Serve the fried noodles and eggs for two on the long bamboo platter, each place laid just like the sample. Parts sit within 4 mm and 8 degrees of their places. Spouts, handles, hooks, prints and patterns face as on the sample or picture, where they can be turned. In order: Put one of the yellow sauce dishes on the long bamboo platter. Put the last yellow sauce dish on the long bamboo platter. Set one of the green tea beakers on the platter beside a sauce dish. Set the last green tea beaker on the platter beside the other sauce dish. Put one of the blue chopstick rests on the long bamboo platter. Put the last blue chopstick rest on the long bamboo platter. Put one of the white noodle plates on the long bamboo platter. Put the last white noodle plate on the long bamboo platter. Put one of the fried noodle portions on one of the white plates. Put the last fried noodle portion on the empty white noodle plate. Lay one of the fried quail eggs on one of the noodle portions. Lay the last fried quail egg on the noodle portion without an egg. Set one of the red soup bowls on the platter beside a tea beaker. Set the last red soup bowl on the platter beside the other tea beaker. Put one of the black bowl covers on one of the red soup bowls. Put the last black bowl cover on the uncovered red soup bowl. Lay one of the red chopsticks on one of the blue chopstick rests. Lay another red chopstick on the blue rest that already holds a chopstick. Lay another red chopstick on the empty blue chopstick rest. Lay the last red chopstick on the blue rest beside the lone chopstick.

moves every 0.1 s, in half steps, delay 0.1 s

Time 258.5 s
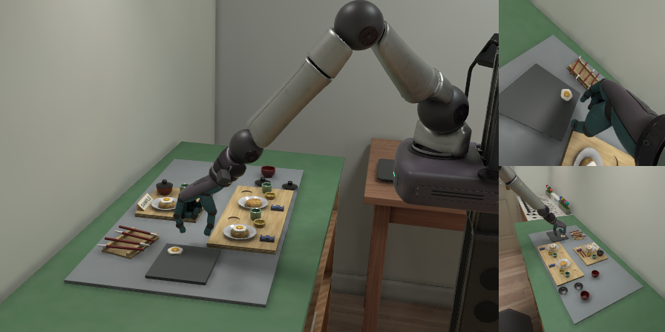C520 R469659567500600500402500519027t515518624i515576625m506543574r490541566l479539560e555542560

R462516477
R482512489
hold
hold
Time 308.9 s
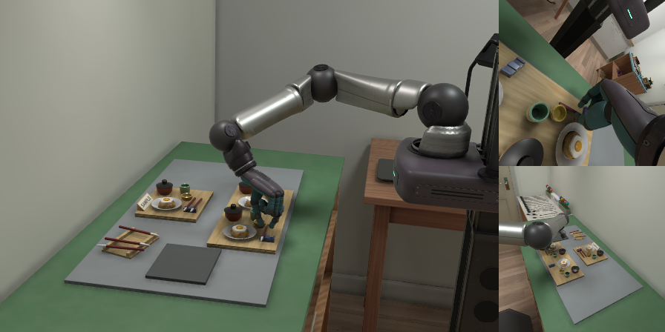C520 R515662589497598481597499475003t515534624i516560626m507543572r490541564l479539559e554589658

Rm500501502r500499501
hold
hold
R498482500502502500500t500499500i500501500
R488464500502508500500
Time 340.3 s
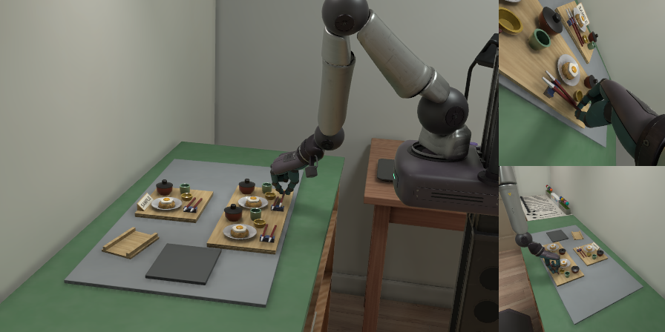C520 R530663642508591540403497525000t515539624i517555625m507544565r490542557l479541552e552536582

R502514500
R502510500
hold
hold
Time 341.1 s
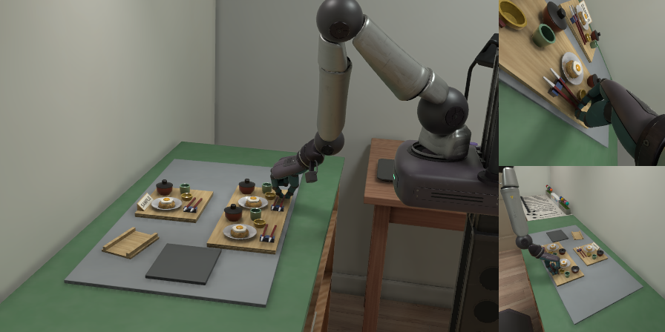C520 R530666642507591540403497525000t515539624i516556626m507544565r490542557l479541552e550538581

Rt500497499i500502499
hold
Rt500499500
Rt500499500m500500502r500500502l500500502
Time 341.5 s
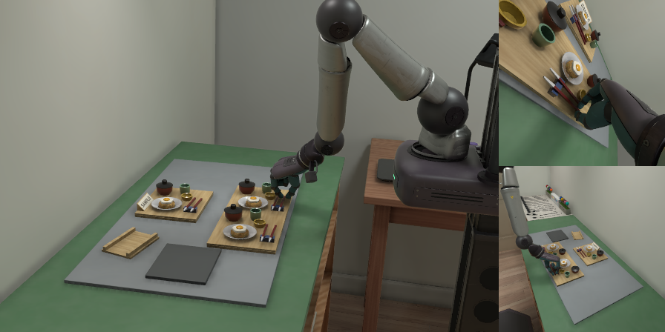C520 R530666642507591540403497525000t515536624i516557625m507544565r490542557l479541552e550538581

R502492500t500499501i500501501m500498504l501498503
R504484501i500502501m500498504r500499506l501497503
R504478501t500499500m500498504l501498503
R504476501t500499500m500500502r500499505l500500502
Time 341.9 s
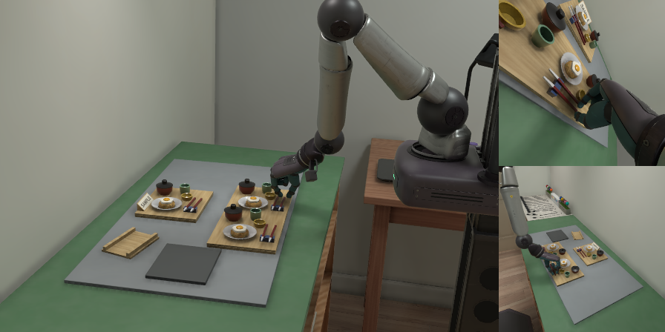C520 R530664642507591540403497525000t515535624i516559626m507542569r490541563l479538556e551536581

R502482500m500500502r500500502l500500502
R502488502m500500502r500500502
Rm500500502l500500501
Rm500501502l500501501
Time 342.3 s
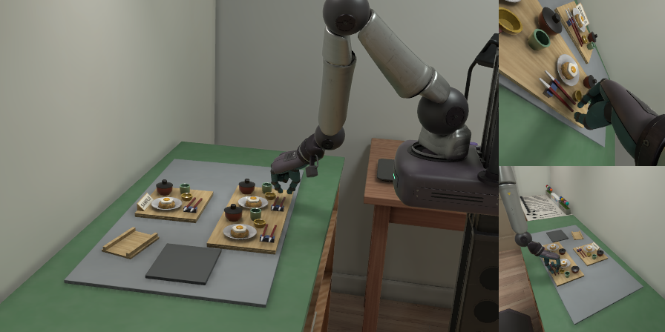C520 R530662642507591540403497524001t515534624i516559626m507542572r490541566l479538558e553534581

Ri499500500
Rl500501501
R502496500t500494500i499505500m499501501
R502482500t500482500i499517500
R504462501
R509434504496498501500
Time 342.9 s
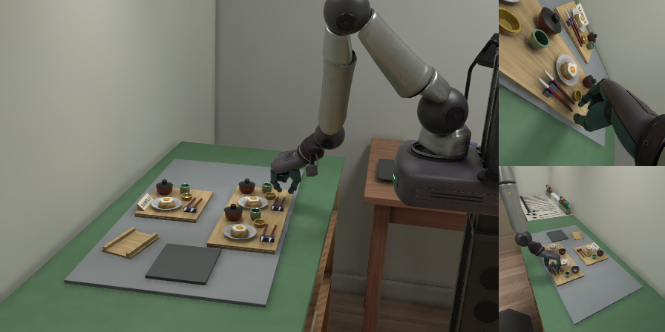C520 R530660642507591540403497525023t515520625i515573626m506543574r490541566l478539559e555532581

R517414507490496500500
R526410515482490501500
R535416521476486500500e635400606
R540426524472484499500e640416611
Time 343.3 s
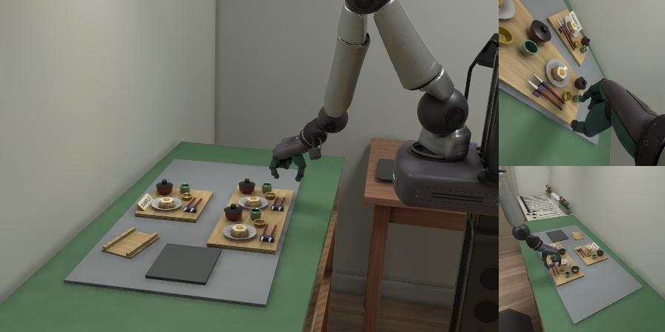C520 R532649643506593535402498522028t515517624i515577626m506543574r490541566l478539559e572517592

R544438526469482500500e631438604
R546454527469482500500
R548466529471480503500
R548476527471480503500
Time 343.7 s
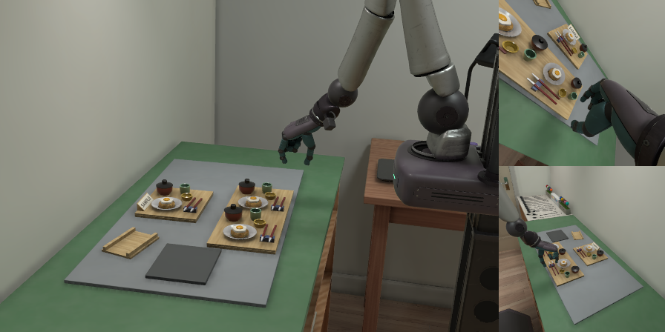C520 R538639646503598520401501513028t515516624i515577626m506543574r490541566l478539559e590509607

R550484526471480503500
R549490523469482502500
R542496516475486502500
R527500509484490499500
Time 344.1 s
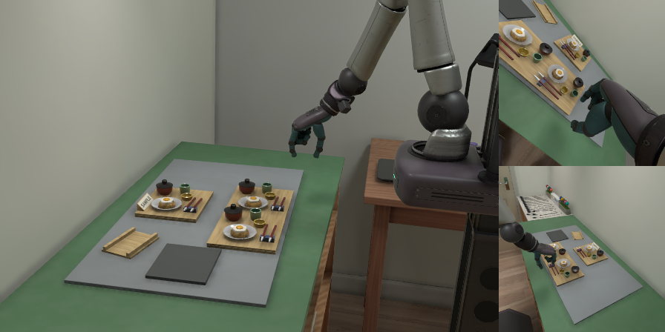C520 R545637650500600505400500502028t515516624i515577626m506543574r490541566l478539559e595508614

R514500503
hold
hold
hold
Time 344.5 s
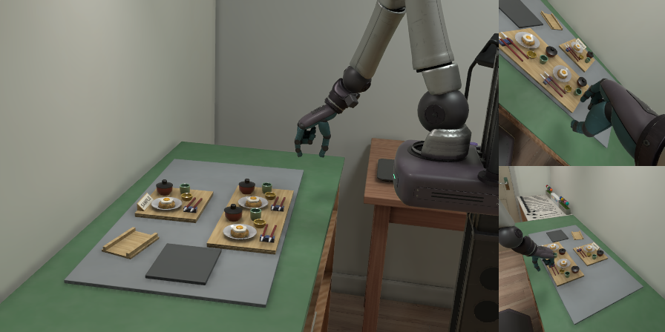C520 R547637650500600500400500499028t515516624i515577626m506543574r490541566l478539559e594509615

hold
hold
hold
hold
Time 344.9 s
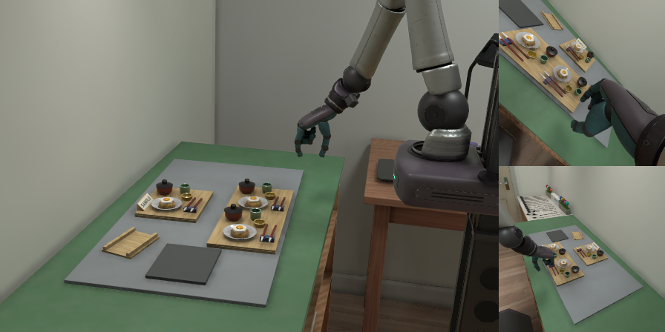C520 R547637650500600500400500499028t515516624i515577626m506543574r490541566l478539559e594509615

hold
hold
hold
hold
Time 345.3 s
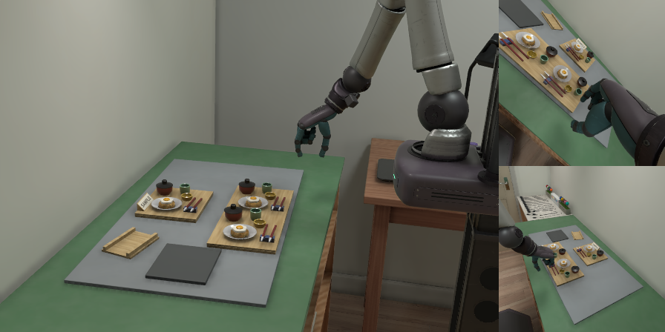C520 R547637650500600500400500499028t515516624i515577626m506543574r490541566l478539559e594509615

done
